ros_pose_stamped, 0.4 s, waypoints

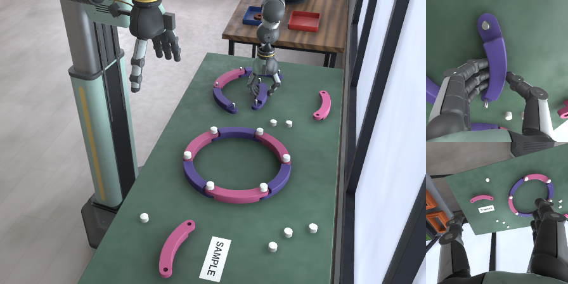R 399 -468 439, 0 0 -100, 0 100 0, 126, tips 0 -75 145, 23 74 147, 0 74 147, -23 74 147. L 480 168 27, 1 -1 -100, 97 23 1, 25, tips 0 23 144, 23 -22 146, 0 -20 146, -23 -22 146. Base. Camera 853 -1231 934, -30 72 -62, 92 38 1
right_pose: {position: {x: 0.3987, y: -0.4684, z: 0.4387}, orientation: {x: 0.000, y: -1.000, z: -0.001, w: 0.001}}
right_gripper: {position: 0.1261}
right_thumb: {thumb_x: 0.0000, thumb_y: -0.0753, thumb_z: 0.1451}
right_index: {index_x: 0.0230, index_y: 0.0736, index_z: 0.1467}
right_middle: {middle_x: 0.0000, middle_y: 0.0736, middle_z: 0.1467}
right_ring: {ring_x: -0.0230, ring_y: 0.0736, ring_z: 0.1467}
left_pose: {position: {x: 0.4797, y: 0.1675, z: 0.0265}, orientation: {x: 0.621, y: 0.784, z: 0.000, w: 0.005}}
left_gripper: {position: 0.0254}
left_thumb: {thumb_x: 0.0000, thumb_y: 0.0229, thumb_z: 0.1438}
left_index: {index_x: 0.0230, index_y: -0.0221, index_z: 0.1464}
left_middle: {middle_x: 0.0000, middle_y: -0.0202, middle_z: 0.1457}
left_ring: {ring_x: -0.0230, ring_y: -0.0223, ring_z: 0.1463}
base: {forward: 0.0000, left: 0.0000, turn_left: 0.000}

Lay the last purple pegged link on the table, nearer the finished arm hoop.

right_pose: {position: {x: 0.3985, y: -0.4685, z: 0.4388}, orientation: {x: 0.000, y: -1.000, z: -0.001, w: 0.000}}
left_pose: {position: {x: 0.4945, y: 0.1643, z: 0.0747}, orientation: {x: 0.647, y: 0.763, z: -0.003, w: 0.003}}
left_gripper: {position: 0.0104}
left_thumb: {thumb_x: 0.0000, thumb_y: 0.0098, thumb_z: 0.1397}
left_index: {index_x: 0.0230, index_y: -0.0139, index_z: 0.1437}
left_middle: {middle_x: 0.0000, middle_y: -0.0149, middle_z: 0.1444}
left_ring: {ring_x: -0.0230, ring_y: -0.0142, ring_z: 0.1437}
